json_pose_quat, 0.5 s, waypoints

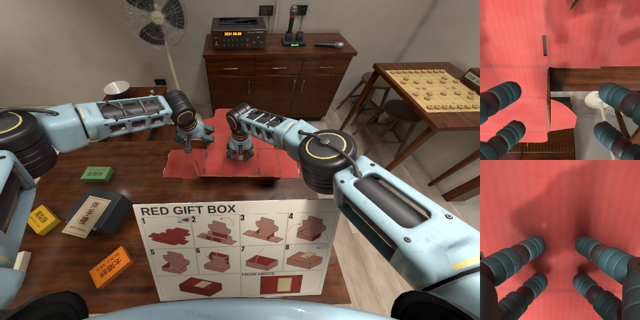R 594 0 21, 12 1 -99, -3 100 0, 23, tips 19 -20 131, 19 20 131, -19 19 131, -19 -19 131. L 607 161 99, 37 0 -93, 0 100 0, 57, tips 19 36 119, 19 -37 120, -19 -37 120, -19 37 120. Base. Head 0 53. Camera 123 1 607, 61 0 -80, 0 -100 0
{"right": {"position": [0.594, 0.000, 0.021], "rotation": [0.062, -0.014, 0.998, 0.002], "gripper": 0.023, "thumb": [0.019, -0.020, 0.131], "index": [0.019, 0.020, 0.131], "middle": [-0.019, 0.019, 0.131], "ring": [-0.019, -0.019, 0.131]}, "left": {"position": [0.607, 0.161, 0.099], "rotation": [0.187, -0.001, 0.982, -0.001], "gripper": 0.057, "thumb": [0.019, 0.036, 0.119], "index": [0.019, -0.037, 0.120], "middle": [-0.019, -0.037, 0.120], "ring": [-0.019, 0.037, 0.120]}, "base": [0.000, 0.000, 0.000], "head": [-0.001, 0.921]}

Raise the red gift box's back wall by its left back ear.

{"right": {"position": [0.594, 0.000, 0.005], "rotation": [0.065, -0.014, 0.998, 0.000], "gripper": 0.009, "thumb": [0.020, -0.016, 0.132], "index": [0.019, 0.017, 0.132], "middle": [-0.019, 0.020, 0.131], "ring": [-0.019, -0.020, 0.131]}, "left": {"position": [0.662, 0.141, 0.079], "rotation": [0.191, 0.002, 0.982, 0.000], "gripper": 0.054, "thumb": [0.019, 0.036, 0.117], "index": [0.019, -0.035, 0.118], "middle": [-0.019, -0.035, 0.117], "ring": [-0.019, 0.036, 0.118]}, "head": [-0.002, 0.921]}
